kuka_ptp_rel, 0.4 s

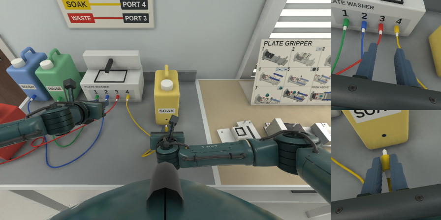R joints 51 17 -97 101 -6 -84 -83, 470 -4 60, 82 2 -57, 2 -100 -1, 14. L joints 53 63 -79 117 8 -47 -103, 531 240 153, 83 -13 -54, -14 -99 2, 29. Torso joints 505. Base. Head 0 48. Camera 108 0 582, 67 0 -74, 0 -100 0

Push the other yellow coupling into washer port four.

R: PTP_REL {A1 -0.22, A2 -0.47, A3 -0.08, A4 -1.05, A5 -0.39, A6 0.21, A7 0.36}
R: GRIP(0.0)
L: PTP_REL {A1 -2.63, A2 18.97, A3 0.47, A4 10.15, A5 -1.29, A6 13.80, A7 0.57}
